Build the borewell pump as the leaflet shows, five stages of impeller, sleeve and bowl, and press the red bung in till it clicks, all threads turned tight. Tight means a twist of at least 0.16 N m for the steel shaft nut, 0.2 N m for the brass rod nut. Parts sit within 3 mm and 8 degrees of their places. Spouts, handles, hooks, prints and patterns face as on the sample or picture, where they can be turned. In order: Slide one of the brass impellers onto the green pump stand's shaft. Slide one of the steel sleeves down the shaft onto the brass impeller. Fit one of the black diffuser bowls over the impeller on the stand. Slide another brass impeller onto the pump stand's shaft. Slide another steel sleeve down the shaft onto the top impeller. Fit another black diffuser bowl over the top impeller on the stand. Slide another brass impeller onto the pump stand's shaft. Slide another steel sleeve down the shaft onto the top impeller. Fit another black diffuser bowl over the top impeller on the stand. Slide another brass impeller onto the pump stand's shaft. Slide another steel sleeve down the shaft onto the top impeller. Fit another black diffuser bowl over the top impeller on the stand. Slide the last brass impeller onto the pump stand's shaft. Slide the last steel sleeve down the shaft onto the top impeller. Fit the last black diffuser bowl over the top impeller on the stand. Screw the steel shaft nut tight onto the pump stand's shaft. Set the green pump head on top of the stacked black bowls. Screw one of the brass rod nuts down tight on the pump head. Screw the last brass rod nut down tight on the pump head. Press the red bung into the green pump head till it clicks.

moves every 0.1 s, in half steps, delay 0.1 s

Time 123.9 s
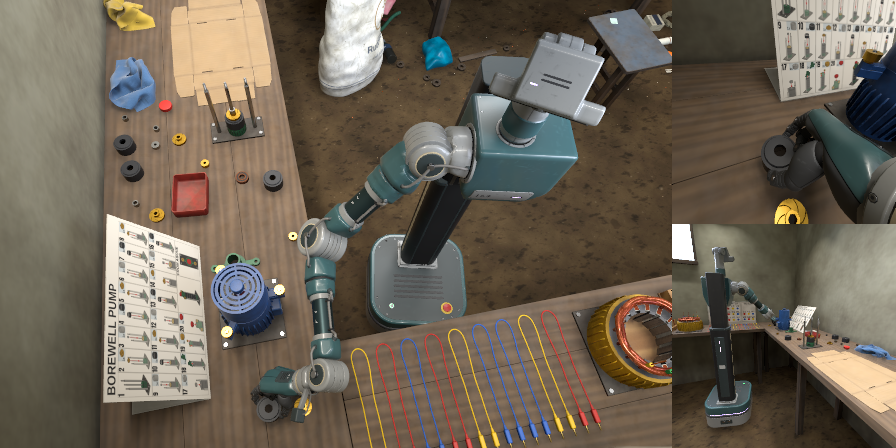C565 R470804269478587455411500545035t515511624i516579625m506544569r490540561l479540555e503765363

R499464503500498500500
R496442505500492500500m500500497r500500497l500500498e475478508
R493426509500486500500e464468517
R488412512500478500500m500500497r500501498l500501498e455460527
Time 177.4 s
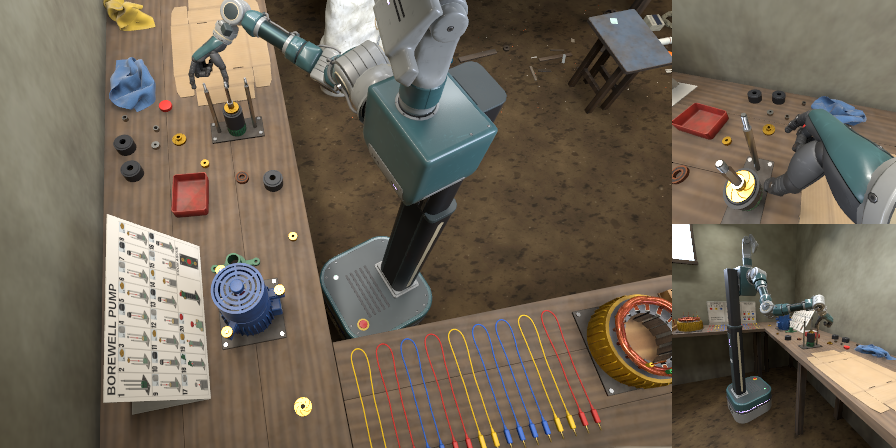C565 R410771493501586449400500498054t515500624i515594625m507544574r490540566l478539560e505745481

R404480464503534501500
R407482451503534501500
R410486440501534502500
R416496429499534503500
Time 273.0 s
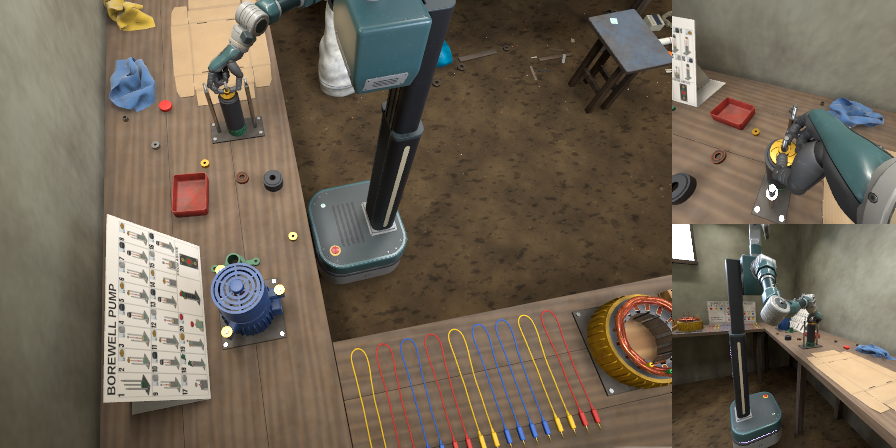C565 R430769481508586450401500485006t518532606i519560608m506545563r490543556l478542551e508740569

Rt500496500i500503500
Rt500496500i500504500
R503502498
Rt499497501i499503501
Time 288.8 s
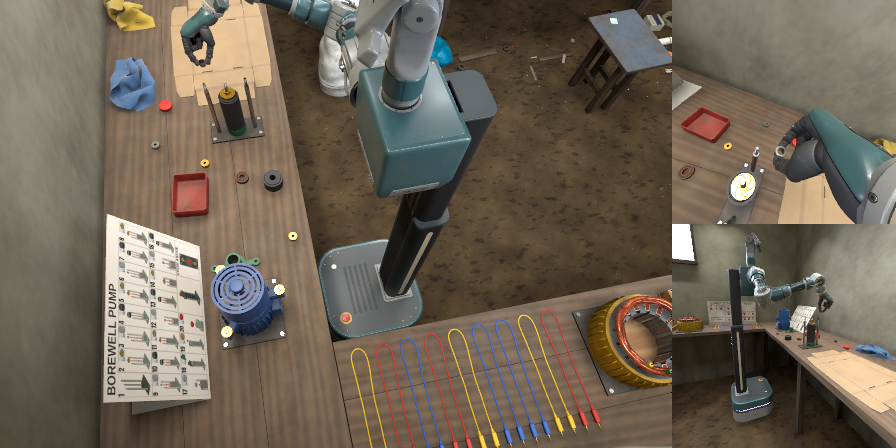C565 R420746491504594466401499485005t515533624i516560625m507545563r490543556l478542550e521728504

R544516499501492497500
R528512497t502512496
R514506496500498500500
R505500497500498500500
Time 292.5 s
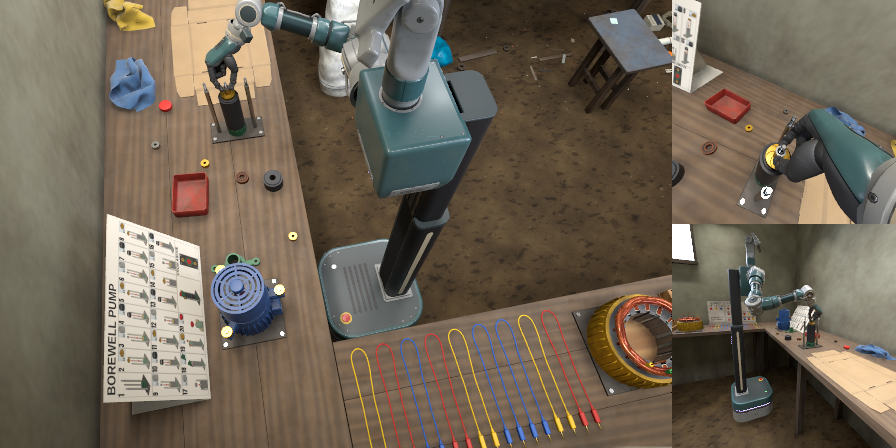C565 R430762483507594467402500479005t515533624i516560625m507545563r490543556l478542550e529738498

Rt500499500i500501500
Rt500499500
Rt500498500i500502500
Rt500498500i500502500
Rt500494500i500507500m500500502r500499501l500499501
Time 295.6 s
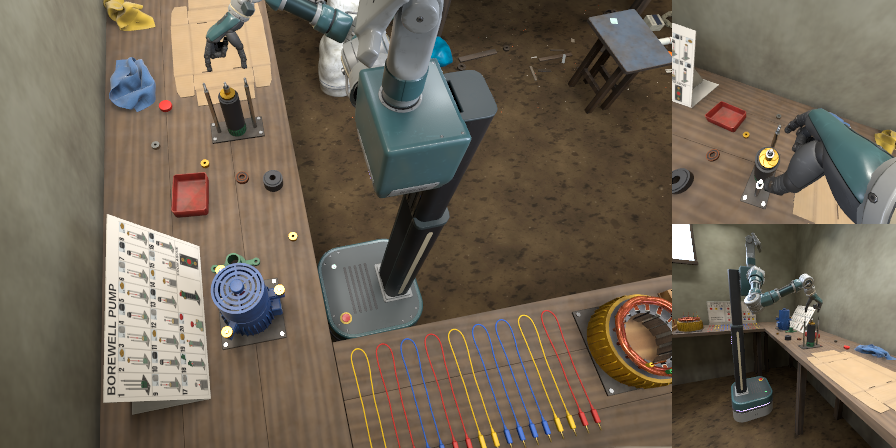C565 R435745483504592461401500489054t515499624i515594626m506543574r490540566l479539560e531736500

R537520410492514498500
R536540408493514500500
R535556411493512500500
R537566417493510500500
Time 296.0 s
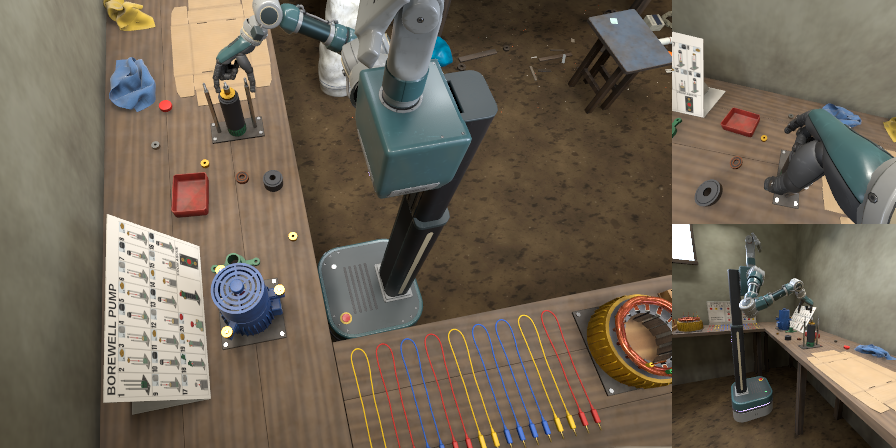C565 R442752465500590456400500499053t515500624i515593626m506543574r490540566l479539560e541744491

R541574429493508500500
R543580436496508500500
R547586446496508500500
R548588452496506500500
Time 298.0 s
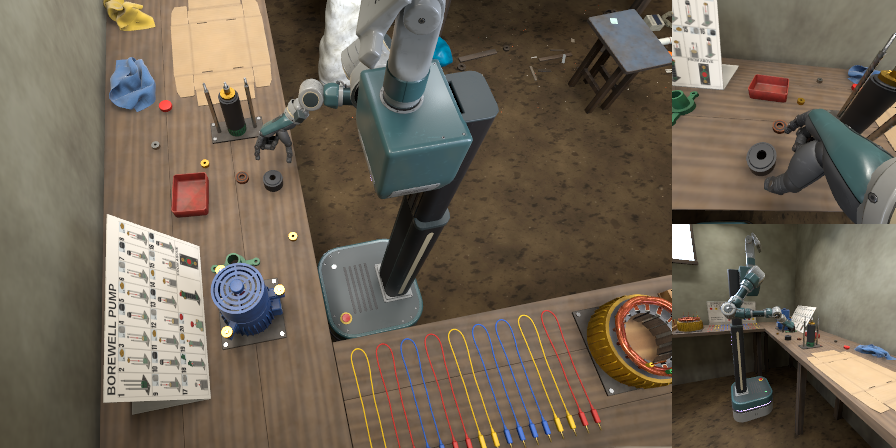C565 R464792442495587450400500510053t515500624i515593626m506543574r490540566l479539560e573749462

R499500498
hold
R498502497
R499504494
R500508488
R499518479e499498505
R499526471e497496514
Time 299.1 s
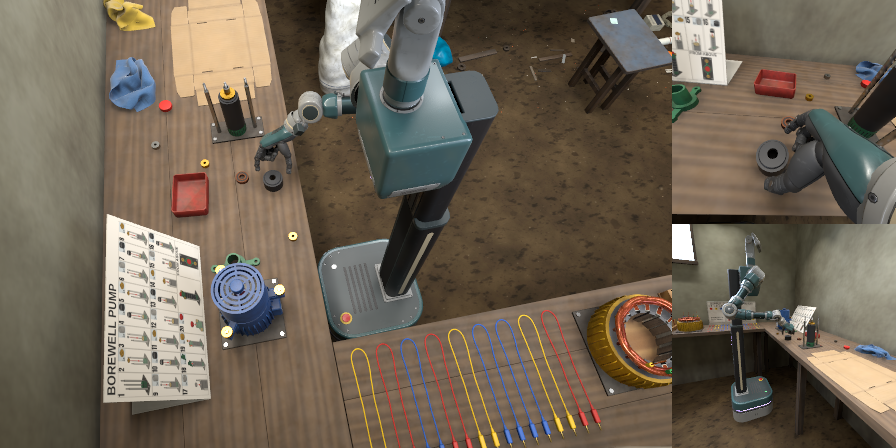C565 R463800434495587450400500510053t515500624i515593626m506543574r490540566l479539560e572751461

R501526490
R500520496
R499512498
R499506498
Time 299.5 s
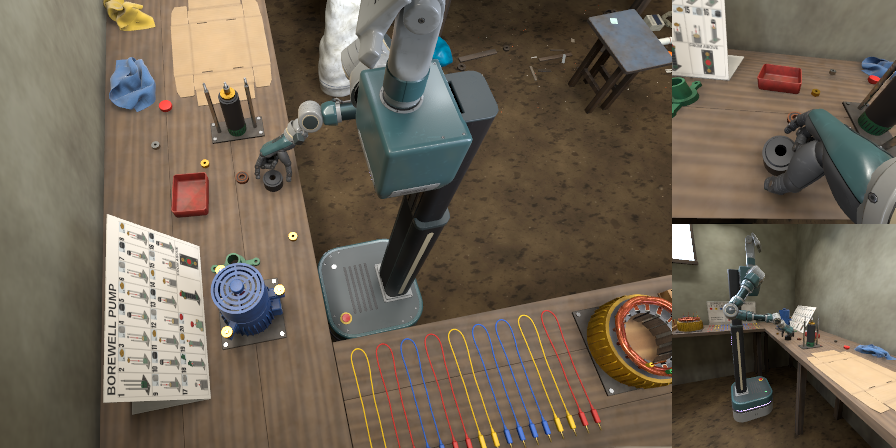C565 R463805433495587450400500510053t515500624i515593626m506543574r490540566l479539560e571750463

hold
R501502497
hold
hold
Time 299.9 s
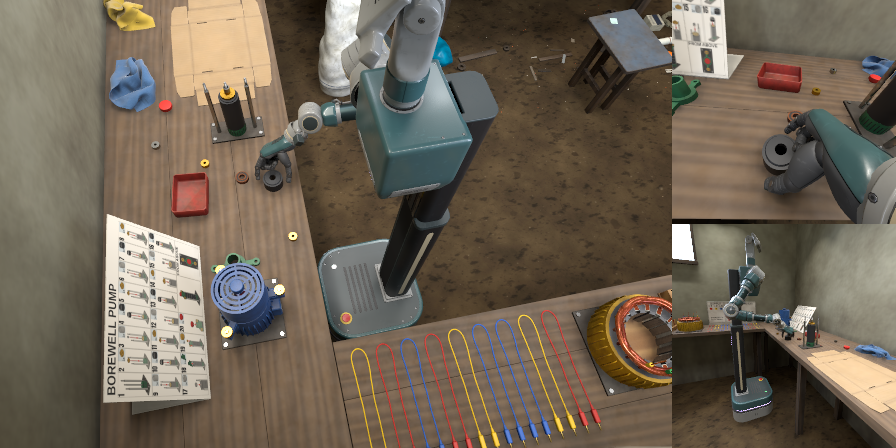C565 R463806433495587450400500510053t515500624i515593626m506543574r490540566l479539560e571750463

hold
Rt500505500i500496500
R500498500
Rt500505500i500496500
Rt500505500i500496500
R499500498t500505500i500496500
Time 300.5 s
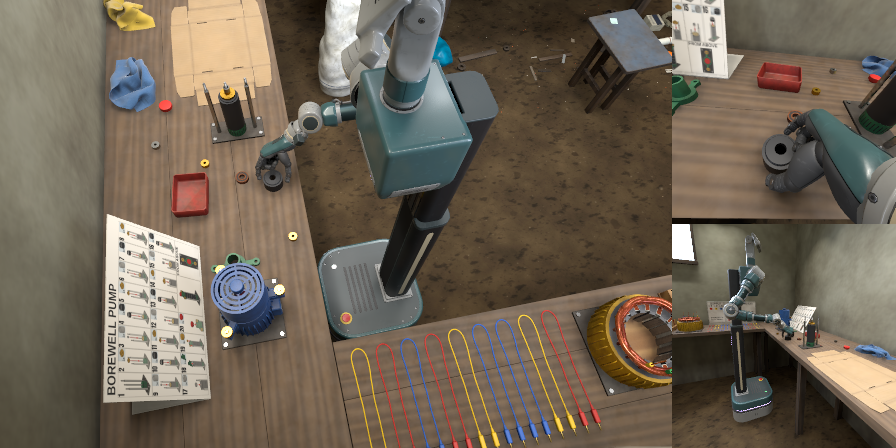C565 R463806433495587450400500510045t515506624i515588626m506543574r490540566l479539560e571750463

Rt500505500i500496500
Rt500504500i500496500
Rt500504500i500496500
Rt500504500i500495500
Rt500499500i500500499
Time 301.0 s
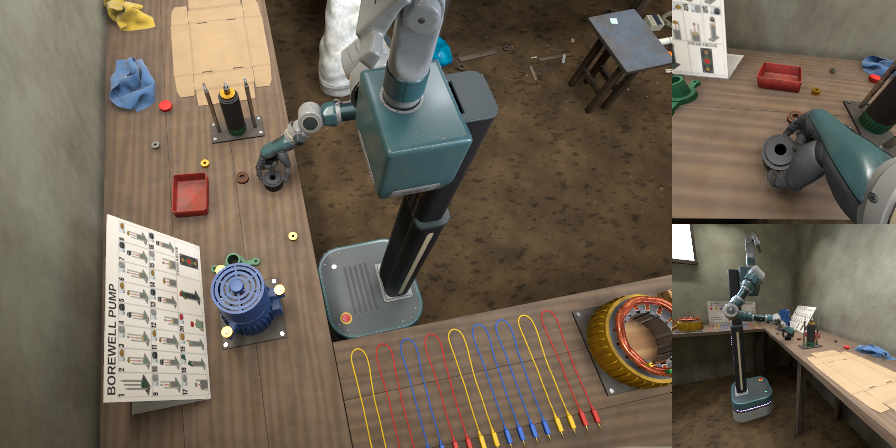C565 R463806433495587450400500510037t515511624i515583626m506543574r490540566l479539560e571750463

Rt500506500i500493500m500500499r500500499l500500499
Rt501514499i501486499m500500497r500500497l500500497
Rt502521497i502480498
Rm500500497r500500497
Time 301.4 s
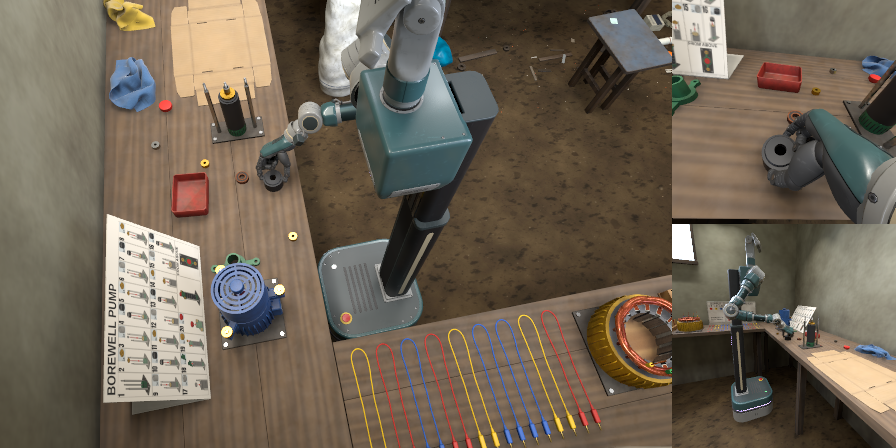C565 R463806433495587450400500510034t515513624i515581625m506543571r490540563l479539557e571750463

Rt501522497i502479497m500500497r500500497l501501498
Rt501521497m500500497l501501498
Rm500500497r500500497l501501498
Rm500500497r500500497l500500498
hold
Rm500500497r500501497l500500498
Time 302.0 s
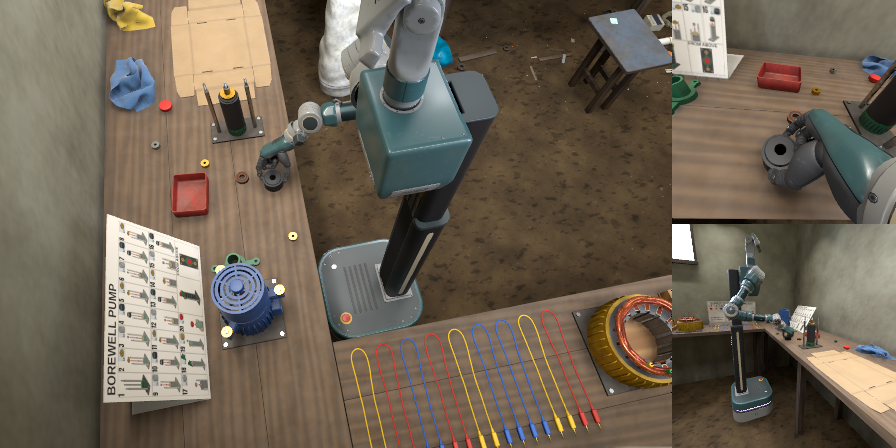C565 R463806433495587450400500510034t515513624i515581625m506543566r490540558l479540553e571750463

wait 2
R499496498m500501498r499501499l500501499
R499492498
R500480500
R498466504m500501499r500502499l500501499
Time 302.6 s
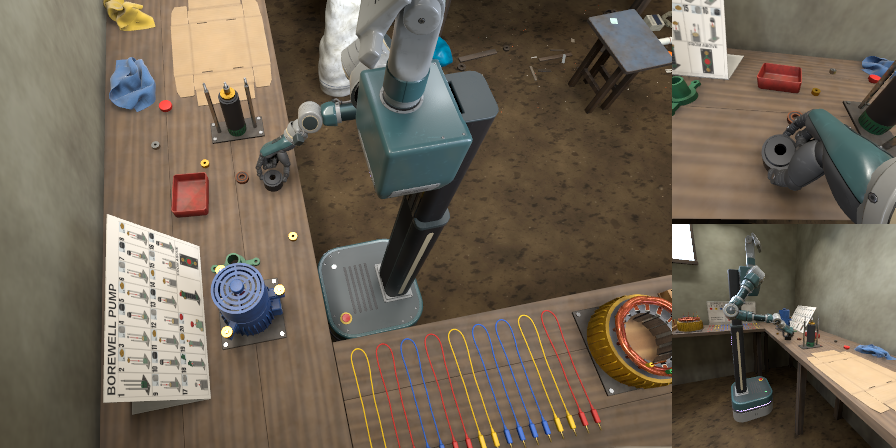C565 R463805433495587450400500510035t515513624i515581625m506544563r490542557l478541552e571750463

R492450510500498500500
R484436516
R474424527500496500500
R465418535500494500500
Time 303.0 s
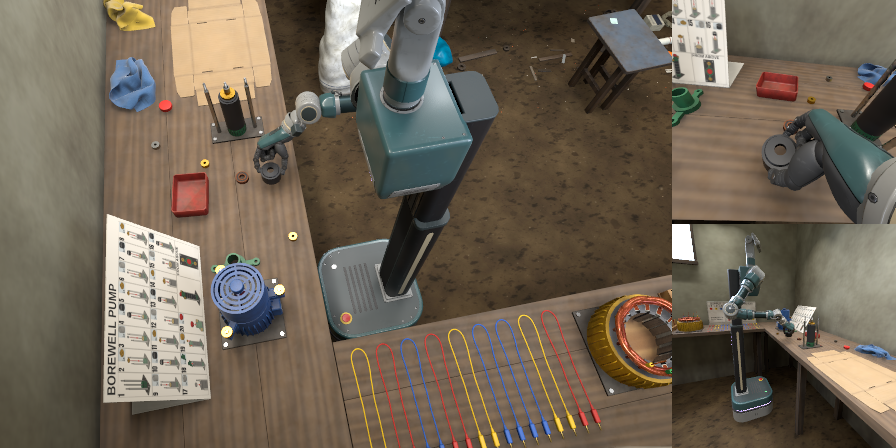C565 R461793436495587450400500509035t515513624i515581625m506545562r490543556l478542551e569749469

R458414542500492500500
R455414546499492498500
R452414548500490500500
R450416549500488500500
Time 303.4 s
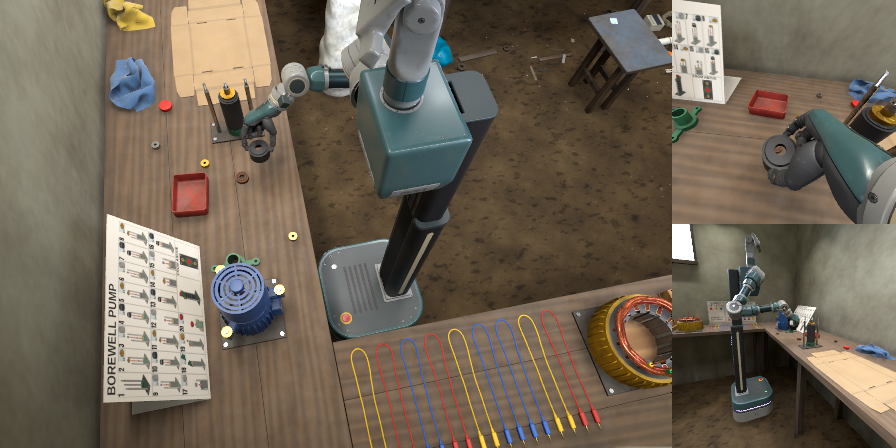C565 R452776445498587450400500503035t515513624i515581625m506545562r490543556l478542551e557745484

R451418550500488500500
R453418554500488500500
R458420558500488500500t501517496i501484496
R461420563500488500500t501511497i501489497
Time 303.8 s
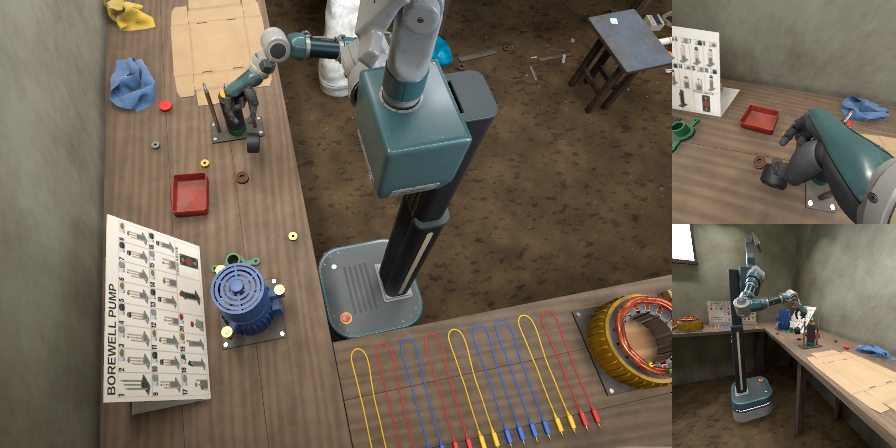C565 R442758457503587450400500495006t516533622i517561623m506545562r490543556l478542551e543737497

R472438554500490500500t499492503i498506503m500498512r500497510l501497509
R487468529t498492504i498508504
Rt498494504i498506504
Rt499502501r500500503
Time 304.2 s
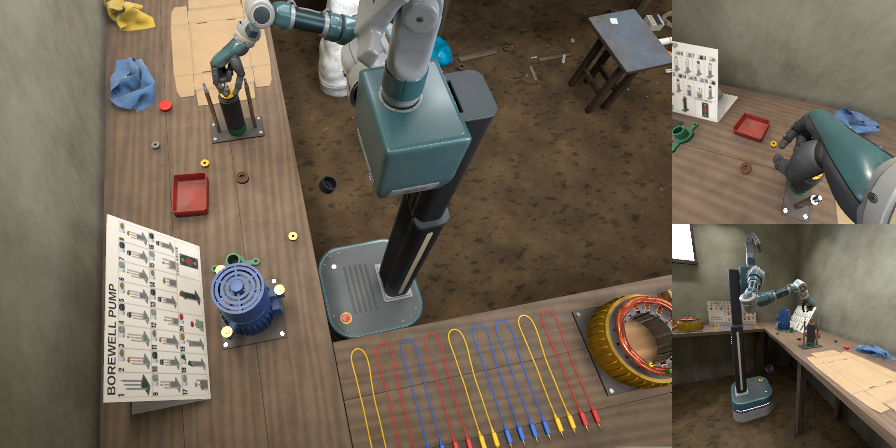C565 R438748466506586450401500489007t515531624i516563625m506543573r490540564l479539559e537733501

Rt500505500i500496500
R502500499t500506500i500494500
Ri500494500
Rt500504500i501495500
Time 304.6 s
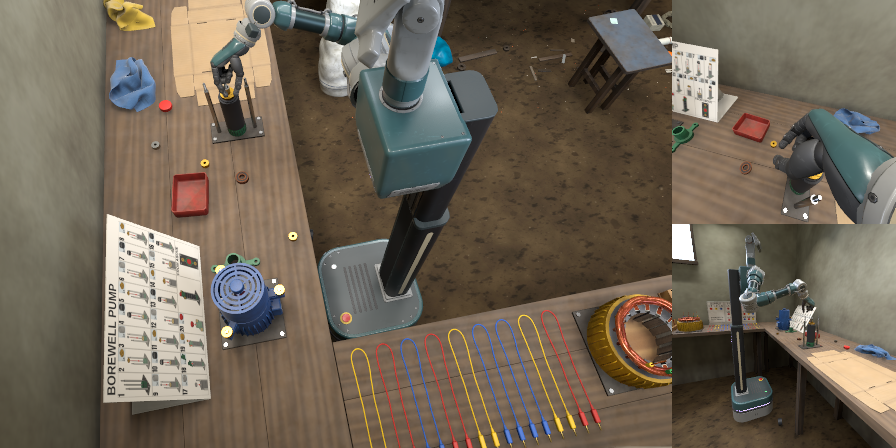C565 R438748466506586450401500489000t515536624i516559626m506543574r490540566l479539560e537733501

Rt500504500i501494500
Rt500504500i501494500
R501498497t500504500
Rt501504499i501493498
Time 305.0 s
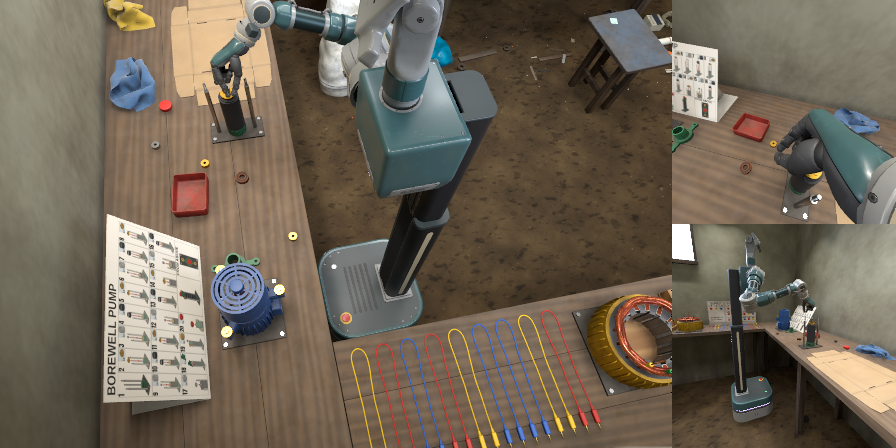C565 R438748466506586450401500489000t515540625i517553626m506543574r490540566l479539560e537733501

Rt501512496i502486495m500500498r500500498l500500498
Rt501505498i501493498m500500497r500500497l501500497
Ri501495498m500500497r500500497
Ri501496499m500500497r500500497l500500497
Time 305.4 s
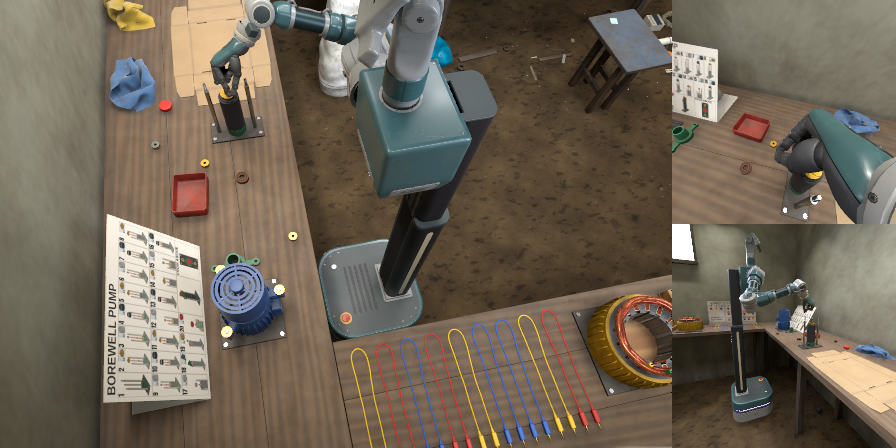C565 R438748466506586450401500489000t515540625i517551625m506543572r490540564l479539558e537733501

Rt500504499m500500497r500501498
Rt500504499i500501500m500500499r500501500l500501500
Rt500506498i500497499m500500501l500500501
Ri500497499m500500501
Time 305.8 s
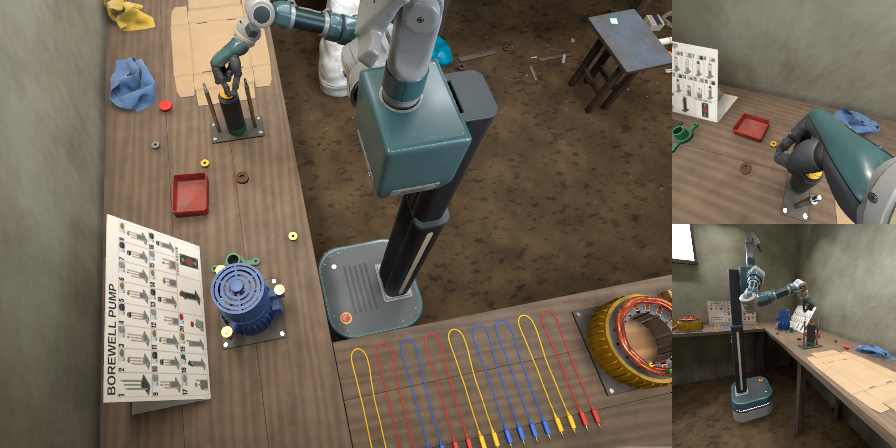C565 R438748466505586450401500489000t515539625i517550625m506543569r490541562l479540556e537733501

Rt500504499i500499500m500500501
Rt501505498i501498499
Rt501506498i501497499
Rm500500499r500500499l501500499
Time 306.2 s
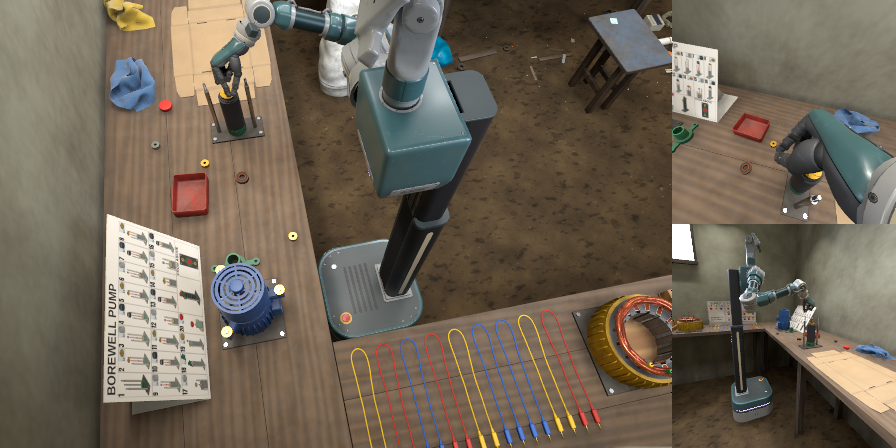C565 R438748466505586450401500489000t515540624i517552626m506543570r490541563l478539557e537733501

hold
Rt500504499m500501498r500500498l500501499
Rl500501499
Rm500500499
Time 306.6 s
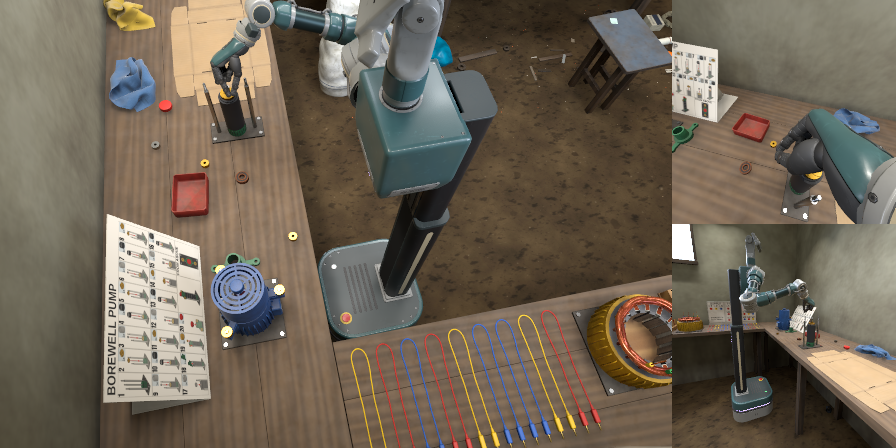C565 R438748466505586450401500489000t515541624i517552626m506544569r490541561l479540556e537733501

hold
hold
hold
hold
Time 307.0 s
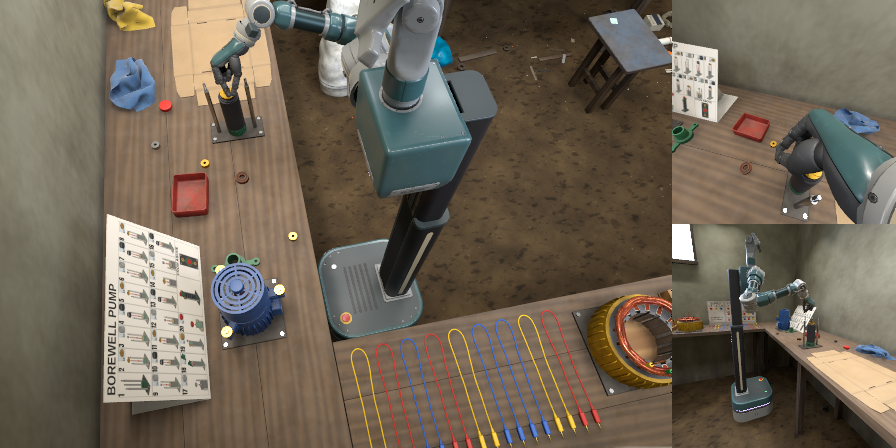C565 R438748466505586450401500489000t515541624i517552626m506544568r490541561l479540555e537733501

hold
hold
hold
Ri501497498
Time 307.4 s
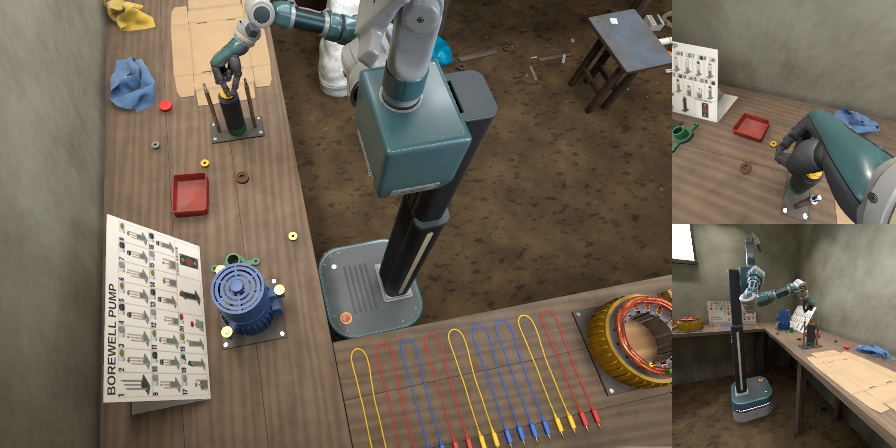C565 R438748466505586450401500489000t515541624i517552626m506544568r490541561l479540555e537733501

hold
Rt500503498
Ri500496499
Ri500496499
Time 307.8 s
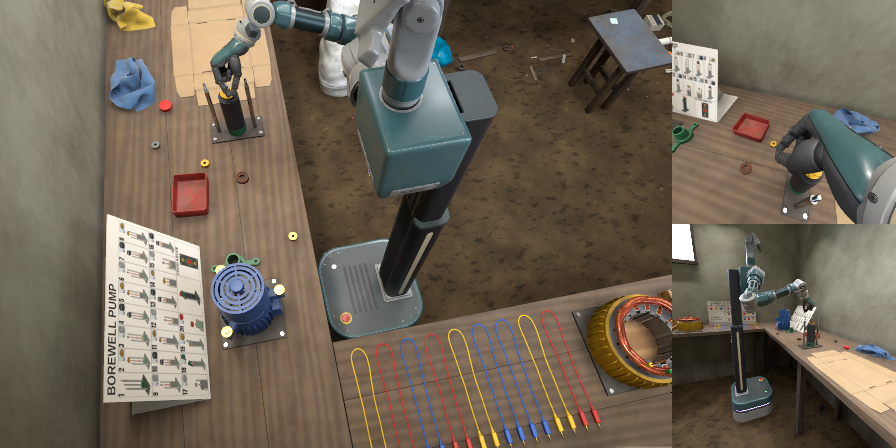C565 R438748466505586450401500489000t515541624i518552625m506544568r490541561l479540555e537733501

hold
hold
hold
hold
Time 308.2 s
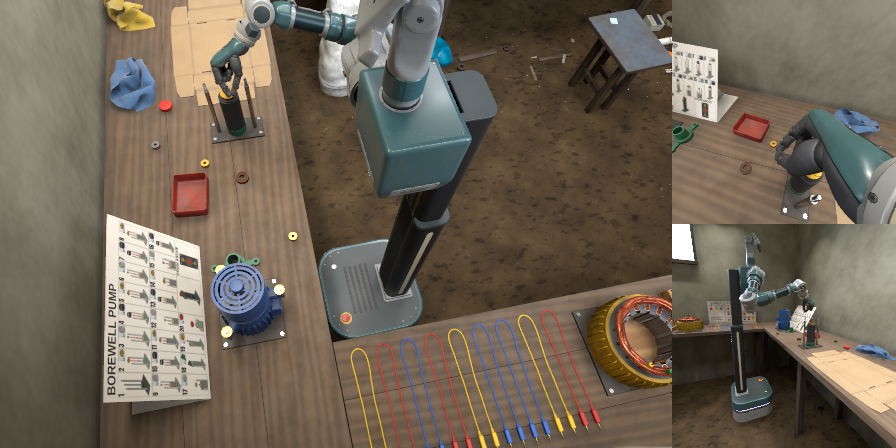C565 R438748466505586450401500489000t514540623i517552625m506544568r490541561l479540555e537733501

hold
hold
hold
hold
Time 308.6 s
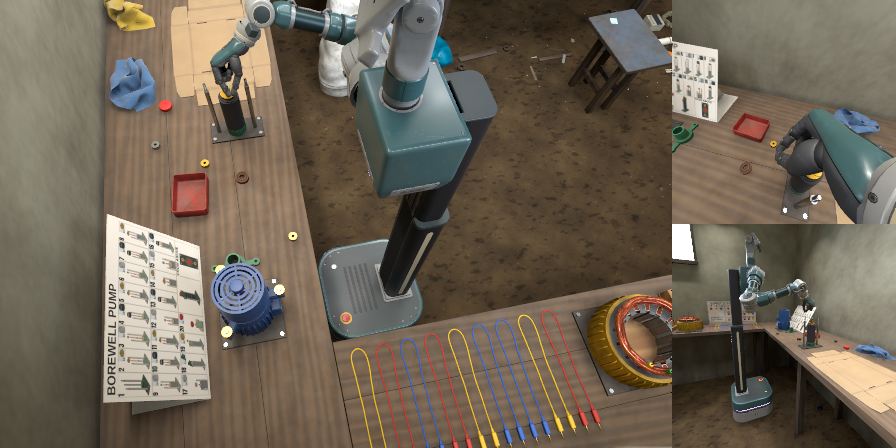C565 R438748466505586450401500489000t514540623i517552625m506544568r490541561l479540555e537733501

hold
R508496502502498499500t500501500i500499500
R519492508503496498500t500486502i499514503m500500502r500500502l500499501
R533486515508492498500t500467502i498534502m500500505r500500503l500500502
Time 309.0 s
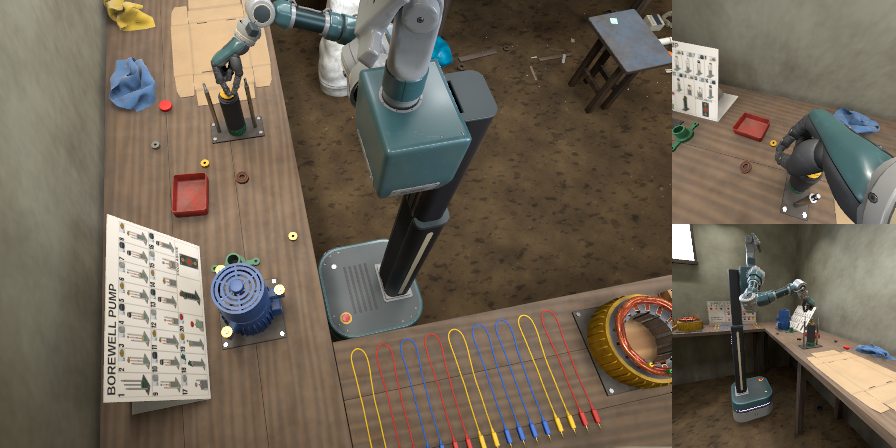C565 R439748467507587451401501488000t514538624i517554626m506544569r490541561l479540555e538733501

R548482525511488496500t500460500i498541500m500500506r500501503l500500502
R564476536516482495500m500500503r500500502l500500502
R576474545519478493500m500500502r500500502l500500502
R580476552522476494500t500496500i500503499
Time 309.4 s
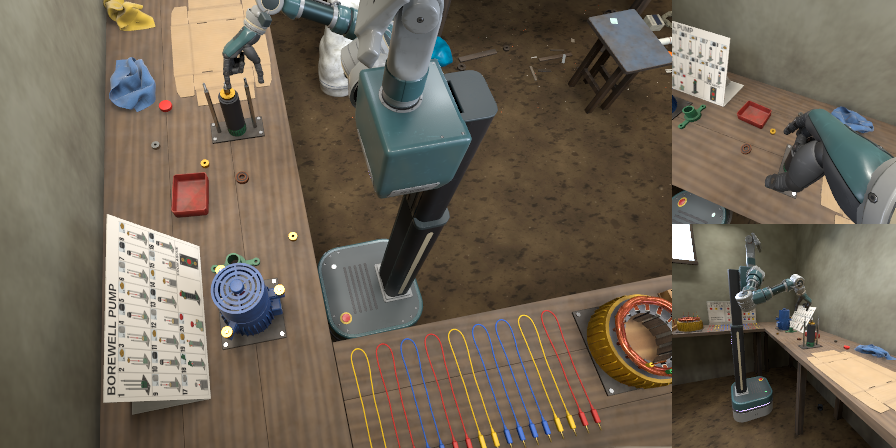C565 R452743475514591462403506477054t514500624i515594626m506543574r490541564l478540558e544730502

R582480558524474493500r500499501l500500501
R580486564525472494500r500499501
R578490567525472494500
R575498570525472494500l501499501
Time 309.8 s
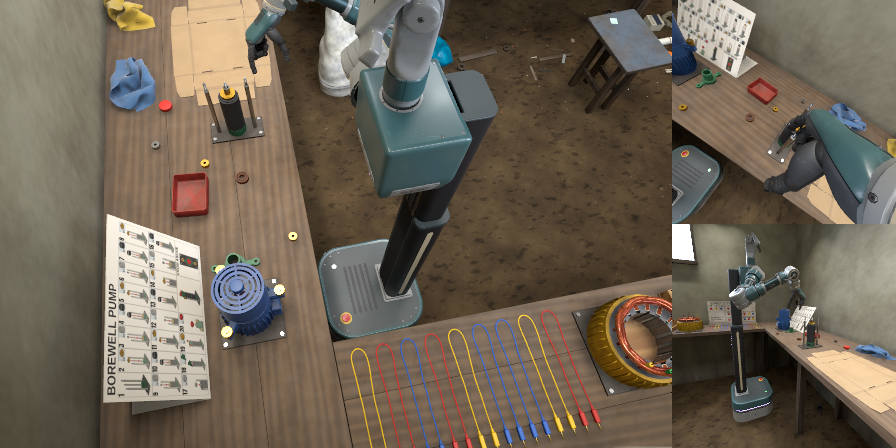C565 R468741488523596481409514462055t515499625i515594626m506543575r490540566l478540559e551727501

R572502573524472497500t501501500i500499500
R570508577524470497500
R570512577525472499500t500501500e541484491
R568514574523472500500
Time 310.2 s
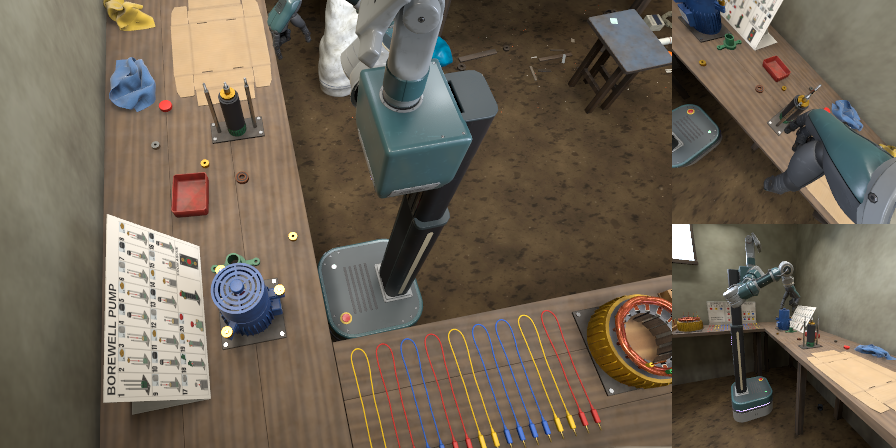C565 R483742505526597502418523447053t515500625i515593626m506543575r490540566l479539560e559725499

R566514567522472501500
R556512558519476500500
R546510545517480501500
R532506530512486500500
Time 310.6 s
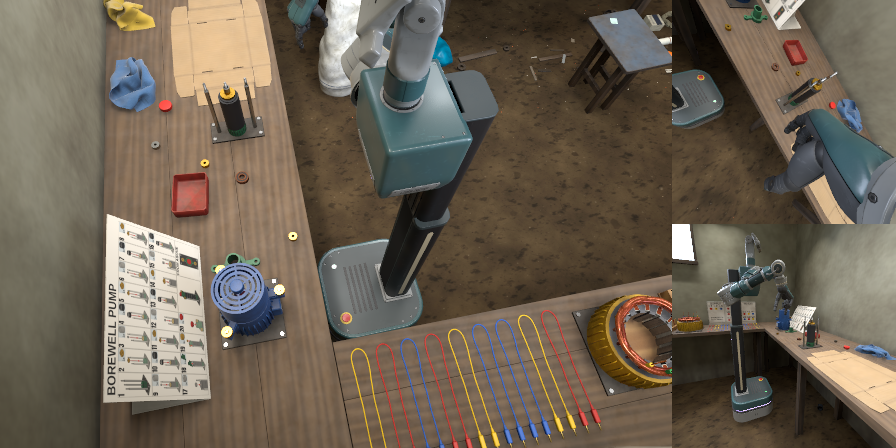C565 R495745519523595520428530438053t515500625i515593626m506543575r490540566l479539560e567724496

R520504518507490500500
R509502507
hold
hold
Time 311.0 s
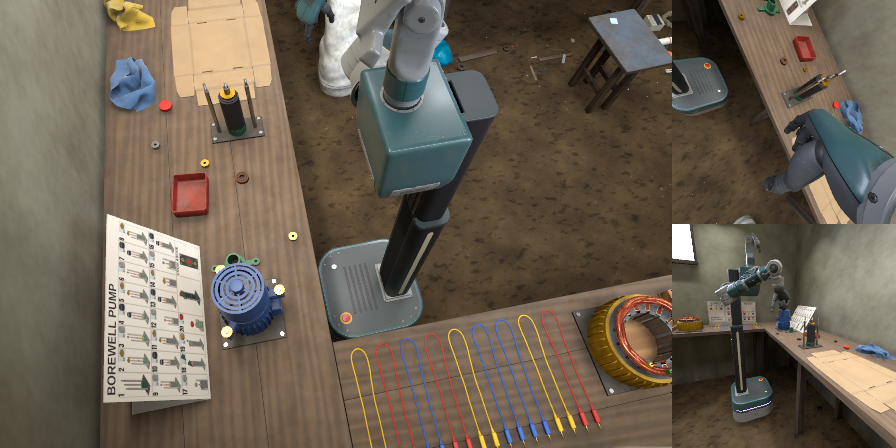C565 R498745521521595523431532435053t515500625i515593626m506543575r490540566l479539560e569723495

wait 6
R496500498503502501500
R496500500504506500500
R494502506507512500500
R493502511509516499500
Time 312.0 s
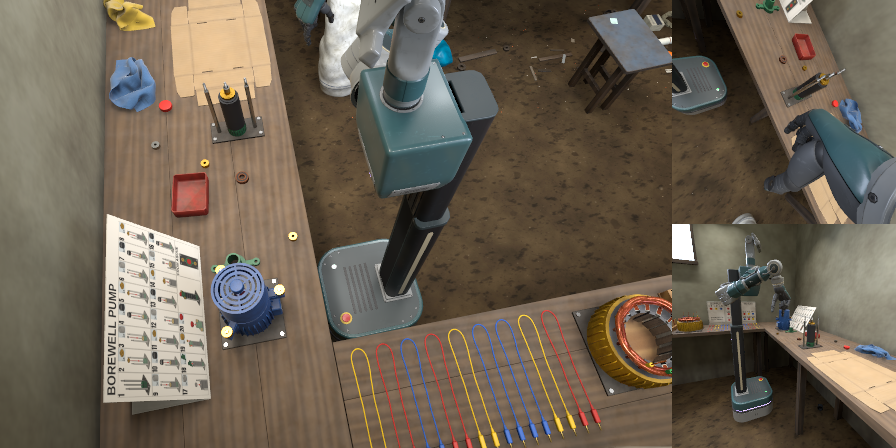C565 R498745522522594525429533438053t515500625i515593626m506543575r490540566l479539560e569723495

R492504514512522497500
R489506516515526498500
R488506519517528497500
R486506520516530495500
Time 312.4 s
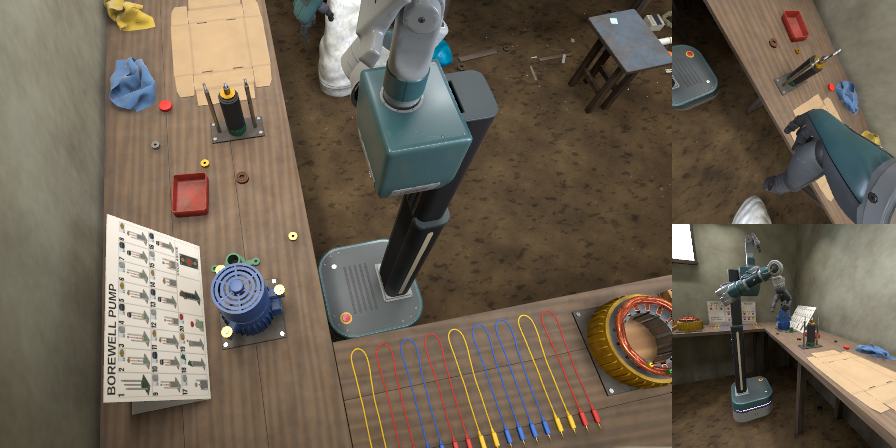C565 R496747526528592529420539454053t515500625i515593626m506543575r490540566l479539560e568723495

R487506522516530492500
R486508523516528492500
R487506522516528492500
R486506520515528491500
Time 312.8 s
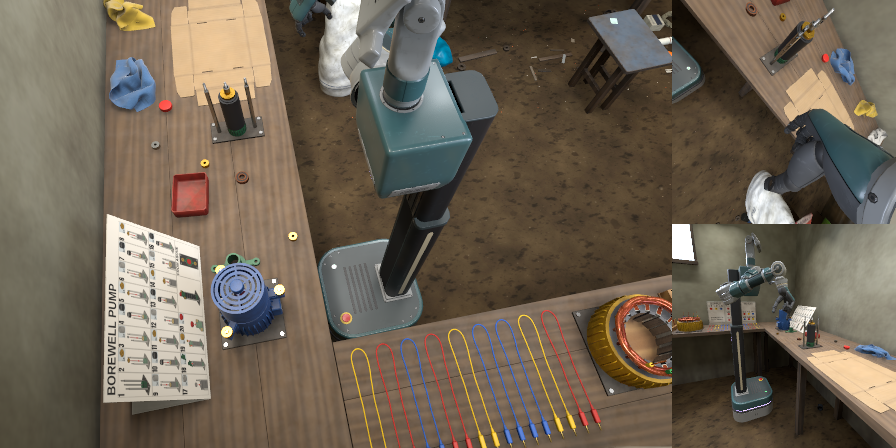C565 R494748531539587532415547476053t515500625i515593626m506543575r490540566l479539560e566722498

R487506522513528490500
R486508523513528490500
R486508523513528490500
R487506522512528488500
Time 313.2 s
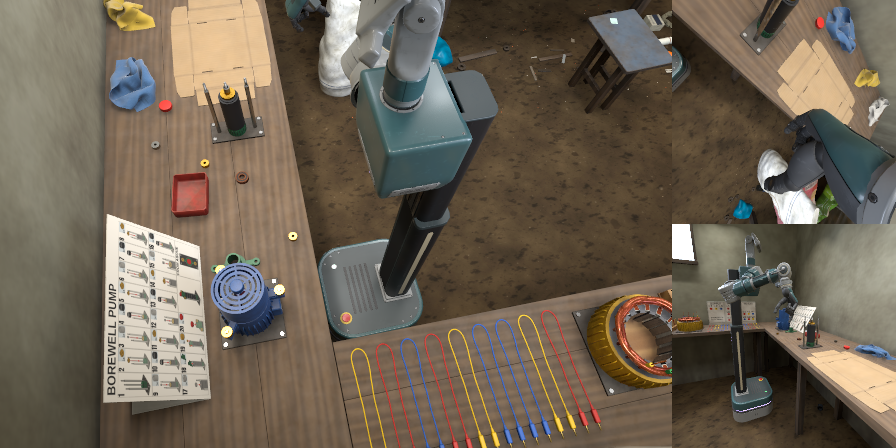C565 R492749536551580530416554498053t515500625i515593626m506543575r490540566l479539560e561719502

R487506522511528487500
R487506524511528487500
R487506524508526486500
R487506524508526486500
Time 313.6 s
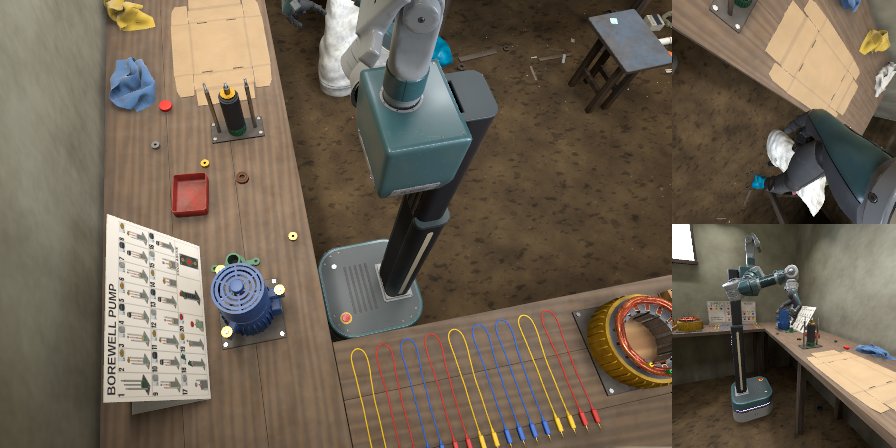C565 R490751541564573524423561519053t515500625i515593626m506543575r490540566l479539560e553716506

R488508523505526485500
R489508525505526485500
R488506526503526486500
R488506526503526486500e449472519
